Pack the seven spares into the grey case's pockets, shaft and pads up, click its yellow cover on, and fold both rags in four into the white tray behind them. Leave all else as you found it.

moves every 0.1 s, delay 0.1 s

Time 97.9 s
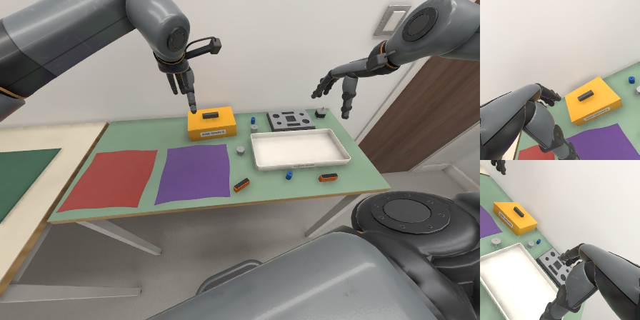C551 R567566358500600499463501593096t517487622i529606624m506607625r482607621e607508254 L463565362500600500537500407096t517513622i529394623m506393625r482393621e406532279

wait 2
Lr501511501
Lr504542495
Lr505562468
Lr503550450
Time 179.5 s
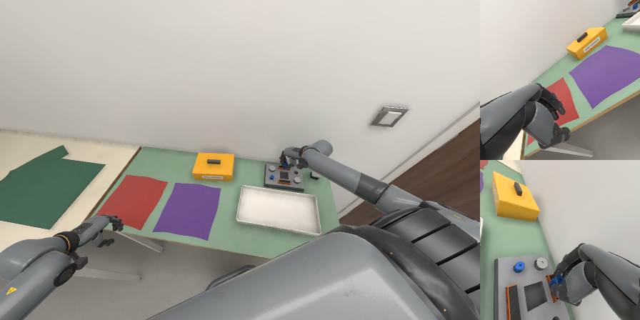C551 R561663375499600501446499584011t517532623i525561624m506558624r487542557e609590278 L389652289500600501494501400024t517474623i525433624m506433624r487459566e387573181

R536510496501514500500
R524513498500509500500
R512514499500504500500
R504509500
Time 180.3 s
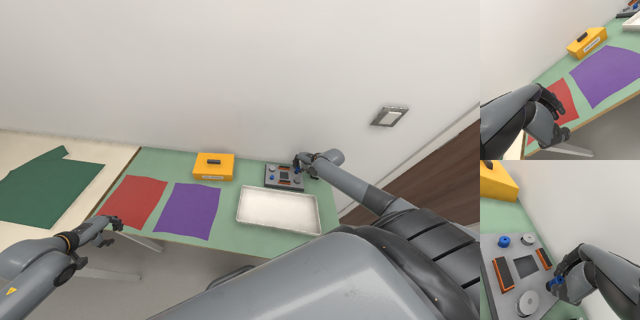C551 R575669374499600502463498593011t517532623i525561624m506558624r487542557e609593270 L389652289500600501494501400024t517474623i525433624m506433624r487459566e387573181

R500502499
R500504499501500499500
R500505499
R500505499 L500500500
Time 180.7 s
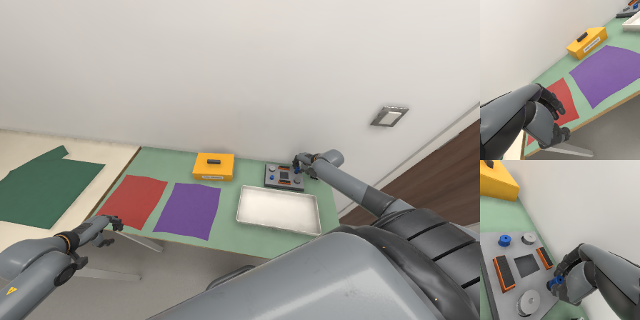C551 R575671374500600503463497593011t517532623i525561624m506558624r487542557e609594269 L389652289500600501494501400024t517474623i525433624m506433624r487459566e387573181

R500505500
R500505500
R500505500
R500505500
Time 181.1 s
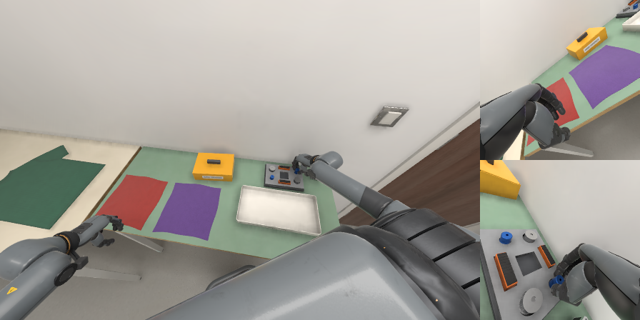C551 R575673373500600503463498593011t517532623i525561624m506558624r487542557e608595269 L389652289500600501494501400024t517474623i525433624m506433624r487459566e387573181

R500505500
R500504500
R500502500
hold
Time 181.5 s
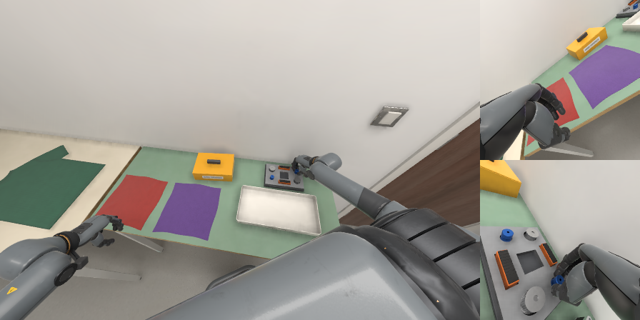C551 R575675374500600503463497593011t517532623i525561624m506558624r487542557e607596270 L389652289500600501494501400024t517474623i525433624m506433624r487459566e387574181

hold
Rt501509497i500495498m500496498
Rt499500500i500499500m500499500
Rt500499500i500501500m500501500
Rt500499500i500502500m500502500
Rt500499500i500502500m500502500
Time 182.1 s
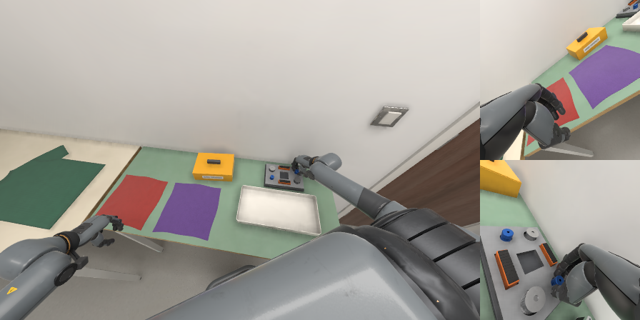C551 R575675374500600503463497593014t516530623i525562625m506559625r487542557e607596270 L389652289500600501494501400024t517474623i525433624m506433624r487459566e387574181

Rt500498500i500503500m500503500
Rt500496500i500504500m500507500r500499503
Rr500499505
Rr500498506
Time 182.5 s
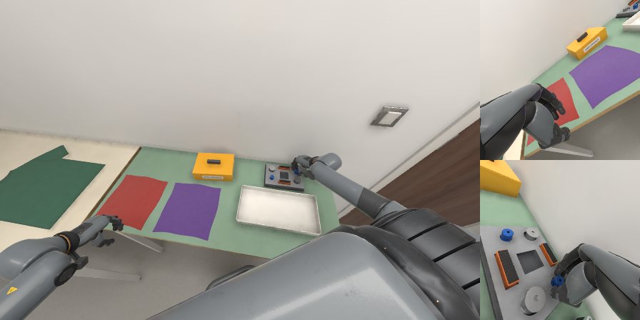C551 R575675374500600503463497593020t516528623i525566625m506563624r487542558e607596270 L389652289500600501494501400024t517474623i525433624m506433624r487459566e387574181

Rr500499506
hold
R500499500
R500493500500499500500t500494500i501506500m500506500r500500501
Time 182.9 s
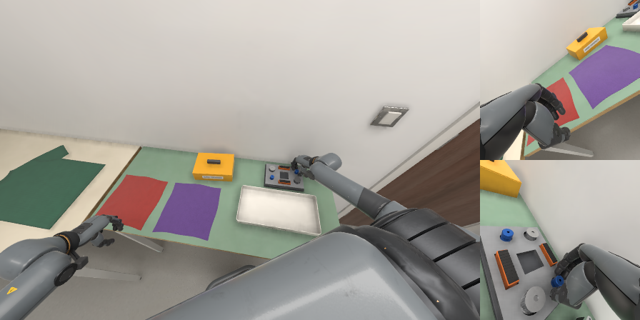C551 R575675374500600503463497593025t516526623i525567625m506567625r487540565e607596270 L389652289500600501494501400024t517474623i525433624m506433624r487459566e387574181

R501484500500498500500t500489500i501511500m500511500
R505477500500495500500t500486500i501514500m500514500
R511475499499489500500
R516479498499484500500
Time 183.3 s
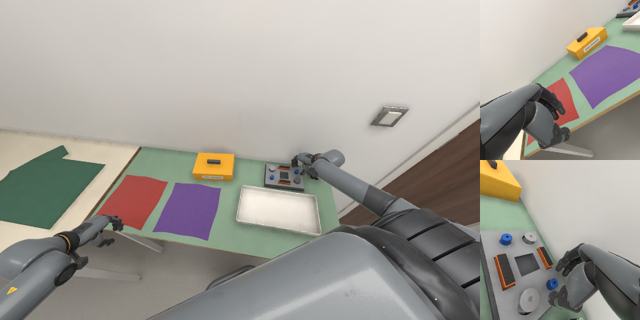C551 R576669374500600503459497591045t516516623i526578625m506578625r487540566e611591270 L389652289500600501494501400024t517474623i525433624m506433624r487459566e387573181

R517487499499483500500
R518492499499483500500
R517495499499483500500
R516497499499483500500
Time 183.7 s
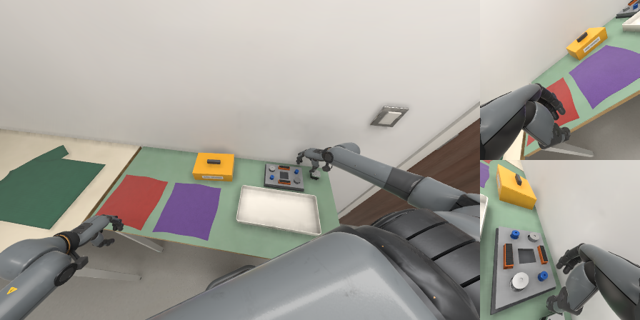C551 R583663373500600502438499579056t516511623i527583625m506583625r487540566e617576276 L389652289500600501494501400024t517474623i525433624m506433624r487459566e387573181

R516499499499482500500
R516500498499482499500
R516501498499482499500
R516503499499483500500
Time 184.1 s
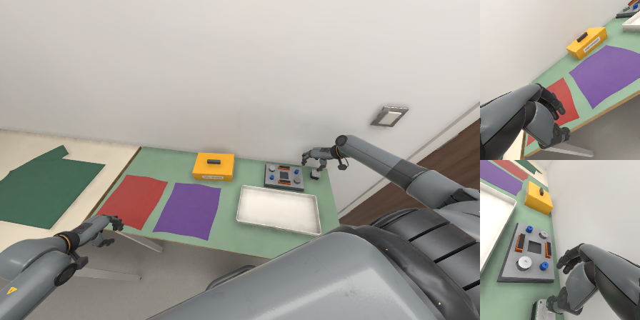C551 R591662372500600501420499560056t516511623i527583625m506583625r487540566e615578279 L389652289500600501494501400024t517474623i525433624m506433624r487459566e387573181

R516505499499483500500
R515507498499484499500
R513509498499486499500
R510512499499490500500
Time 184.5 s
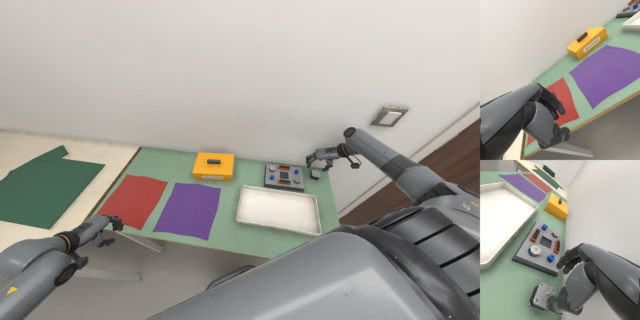C551 R597664372500600501407500538056t516511623i527583625m506583625r487540566e611582285 L389652289500600501494501400024t517474623i525433624m506433624r487459566e387573181

R506514500499494500500
R502512499499497499500
hold
R501501500
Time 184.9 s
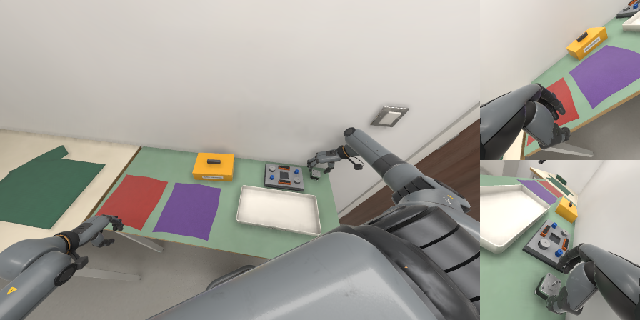C551 R600669371500600499404500527056t516511623i527583625m506583625r487540566e606585290 L389652289500600501494501400024t517474623i525433624m506433624r487459566e387573181

R501500499
hold
hold
R500504499500499500500
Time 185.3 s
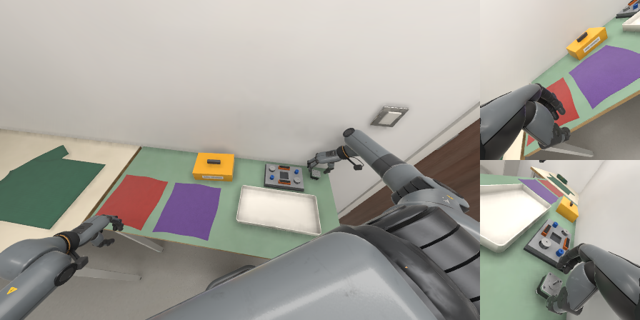C551 R600669371501600499404501527056t516511623i527583625m506583625r487540566e606585290 L389652289500600501494501400024t517474623i525433624m506433624r487459566e387574181

R500509498500498500500
R500512499500498500500
R500512500t501504500i500497500m500497500
R499509500t501510500i499492500m500492500
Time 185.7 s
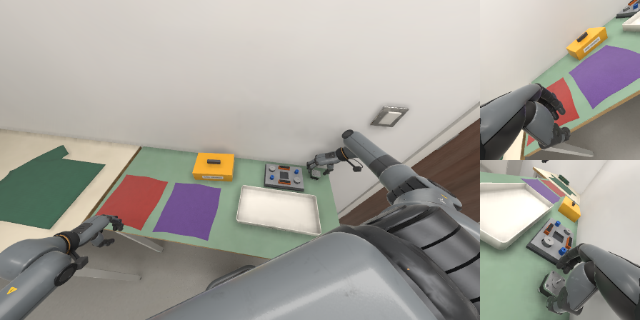C551 R601673371501600499403501525056t516511623i527583625m506583625r487540566e604587292 L389652289500600501494501400024t517474623i525433624m506433624r487459566e387574181

R500506500t500513500i499488500m500488500
Rt500511500i499489500m500489500
R500501500t500504499i500498499m500498499
Rt502516496i500495498m500495497r500501498
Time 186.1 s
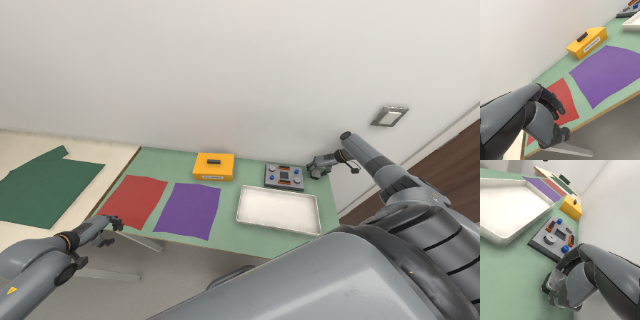C551 R600675371500600499403501525039t517519623i526574625m506574625r487540566e602588293 L389652289500600501494501400024t517474623i525433624m506433624r487459566e387573181

R501501499t503527492i499489497m500490495r500500497
Rt503527492i499488497m500488496r500500497
Rt503528492i499485497m500486496r500500497
Rr500500497
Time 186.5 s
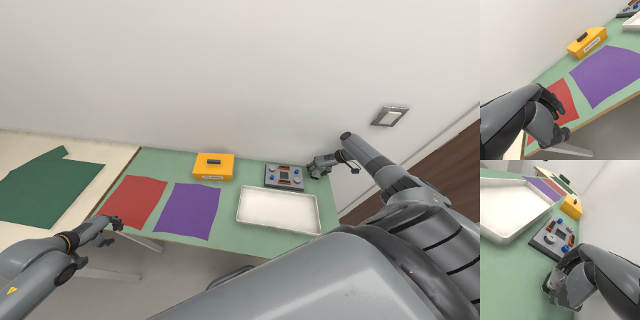C551 R601676371501600499403501525036t517522623i526574624m506574624r487540564e602588293 L389652289500600501494501400024t517474623i525433624m506433624r487459566e387573181

R499500500r500500497
Rr500500497
R500500500
R500498500r500501498
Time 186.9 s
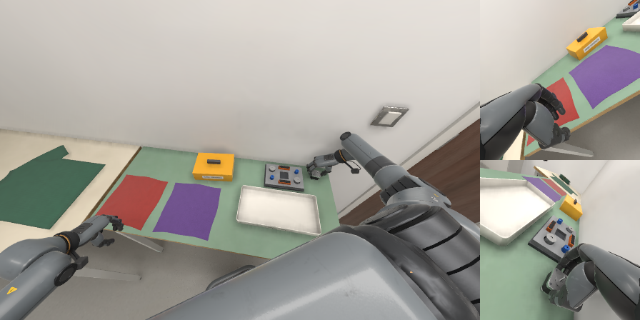C551 R601675371501600499403501525036t517521623i526574624m506574624r487540560e602588293 L389652289500600501494501400024t517474623i525433624m506433624r487459566e387574181

R499489499
R499477497
R495466490r500501499e525478477
R488462483e528473472
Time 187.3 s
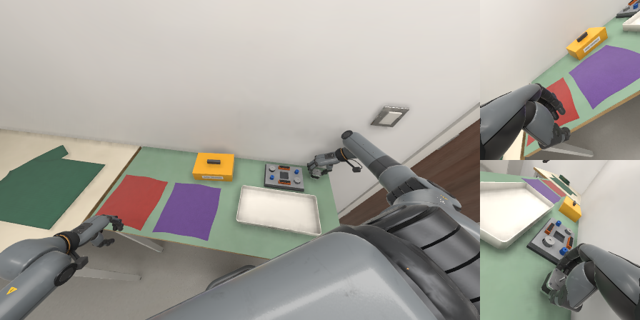C551 R600671370501600499403501525036t517521623i526574624m506574624r487541558e606586290 L389652289500600501494501400024t517474623i525433624m506433624r487459566e387573180

R472469486500498500500e519480480
R457481496500496501500e507489493
R450491504500495501500e499498505
R449497508500496500500e495504509 L499501501
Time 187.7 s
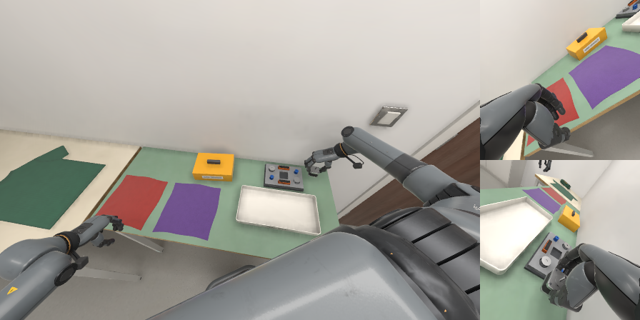C551 R591660365501600500403501523036t517521623i526574624m506574624r487542557e613578283 L389652290500600501494501400024t517474623i525433624m506433624r487459566e387574181

R449501508500496500500e491509513
R452504507500496501500e488511514
R460509505500496501500
R470514504 L500500500
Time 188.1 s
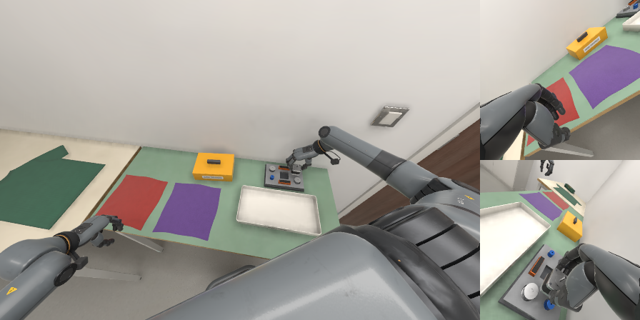C551 R567660368501600499401501516036t517521623i526574624m506574624r487542557e610581287 L389652289500600501494501400024t517474623i525433624m506433624r487459566e387573181

R482516503501499500500
R492515501
R499508500
R500502499
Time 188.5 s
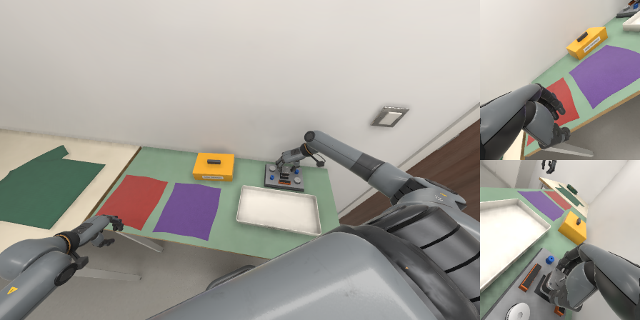C551 R558666369501600499401501513036t517521623i526574624m506574624r487542557e605586290 L389652289500600501494501400024t517474623i525433624m506433624r487459566e387574180

hold
hold
hold
R500500499499500500500
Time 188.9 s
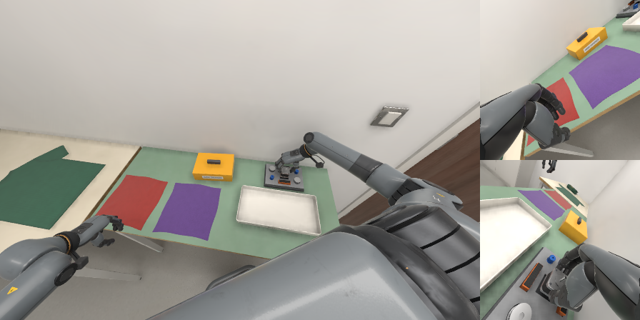C551 R558667369501600500401501513036t517521623i526574624m506574624r487542557e605587290 L389652289500600501494501400024t517474623i525433624m506433624r487459566e387574181

R501502499
R500504499499500500500
R500504499
R500503499
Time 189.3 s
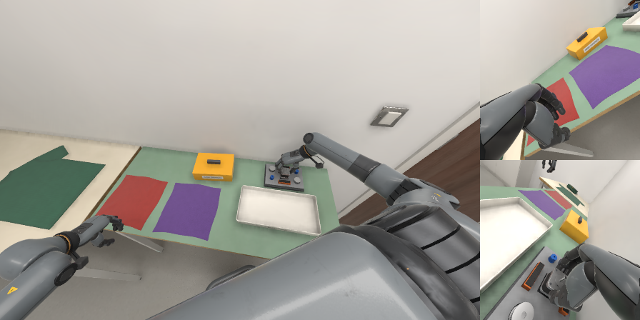C551 R558669369501600498401501513036t517521623i526574624m506574624r487542557e604588291 L389652289500600501494501400024t517474623i525433624m506433624r487459566e387574181

R500504500
R499504500
R500504500
R500504500
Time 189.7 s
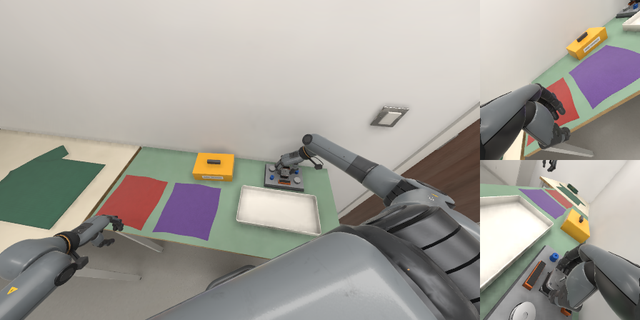C551 R558671369501600498401501513036t517521623i526574624m506574624r487542557e603589291 L389652289500600501494501400024t517474623i525433624m506433624r487459566e387574181

R500504499
hold
hold
hold
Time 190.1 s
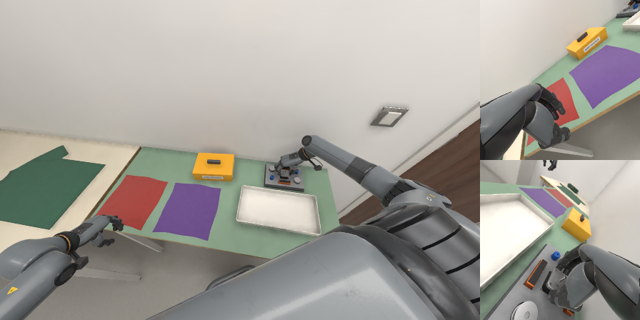C551 R558673369501600498401501513036t517521623i526574624m506574624r487542557e603590291 L389652289500600501494501400024t517474623i525433624m506433624r487459566e387574181

R501500500t502515497i499493499m500493498
Rt500501500i500499500m500499500
R500499500t500499500i500501500m500501500
Rt500499500i500501500m500501500
Rt500499500i500502500m500502500
Rt500498500i500503500m500503500
Rt500494500i500505500m500505500r500499504
Rt500495500i500503500m500503500r500499505
